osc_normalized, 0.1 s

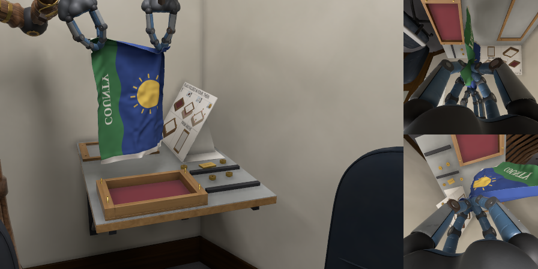R 439 -454 484, 0 0 -100, 38 92 0, 0, tips 0 -5 178, 11 2 179, 3 13 177, -12 1 180. L 311 -280 485, 25 -33 -91, 18 94 -29, 4, tips 0 12 174, 10 -1 173, 1 -11 174, -10 2 173. Base. Camera -886 -980 587, 92 26 -29, 28 -96 1

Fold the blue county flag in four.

[0.013, 0.004, 0.000, 0.001, 0.001, -0.110, 1.00, 0.000, 0.000, 0.000, 0.000, 0.000, 0.000, 0.000, 0.000, 0.000, 0.000, 0.000, 0.000, 0.013, 0.013, -0.002, 0.000, 0.000, 0.000, 1.00, 0.000, 0.000, 0.000, 0.000, 0.000, 0.000, 0.000, 0.000, 0.000, 0.000, 0.000, 0.000, 0.000, 0.000, 0.000]
